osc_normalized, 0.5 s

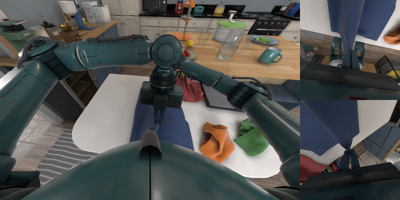R 677 -54 909, 52 37 -77, 12 86 50, 8. L 277 -27 1016, -28 4 -96, -15 -99 0, 2. Base. Head 0 49. Camera 108 0 1311, 66 0 -75, 0 -100 0

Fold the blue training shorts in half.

[-0.009, -0.129, -0.099, 0.058, 0.037, 0.031, 0.86, -0.035, -0.293, -0.216, 0.008, 0.034, 0.002, 0.96, 0.000, 0.000, 0.000, 0.000, 0.000]
